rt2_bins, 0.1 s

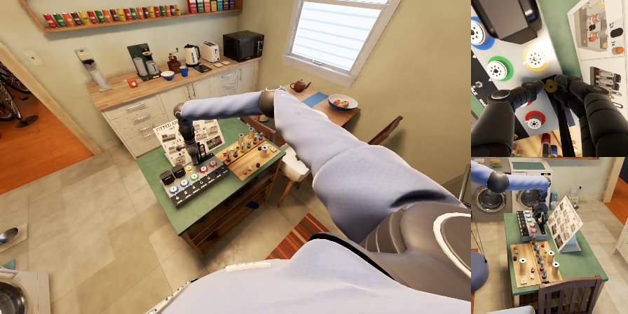R 835 41 929, 0 0 -100, 100 -2 0, 18, tips 0 -21 176, 15 19 178, -15 19 177. Base. Head -17 49. Camera 150 -11 1717, 62 -20 -76, -29 -96 1

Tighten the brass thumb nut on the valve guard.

0 129 128 129 128 128 161 210 128 129 128 128 128 128 128 128 128 128 128 128 128 128
